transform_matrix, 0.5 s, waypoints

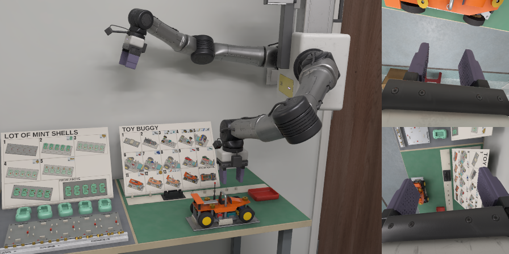R 703 20 1334, 29 11 -95, 34 -94 0, 94. L 326 275 974, 0 0 -100, -97 -26 0, 49. Base. Camera 516 1584 1496, -4 -97 -25, -100 3 2
right matrix: 0.893 0.344 0.289 0.703 0.327 -0.939 0.107 0.020 0.308 -0.001 -0.951 1.334; gripper: 0.094
left matrix: 0.258 -0.966 -0.001 0.326 -0.966 -0.258 0.003 0.275 -0.003 0.000 -1.000 0.974; gripper: 0.049
base: 0.000 0.000 0.000

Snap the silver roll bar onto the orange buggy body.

done
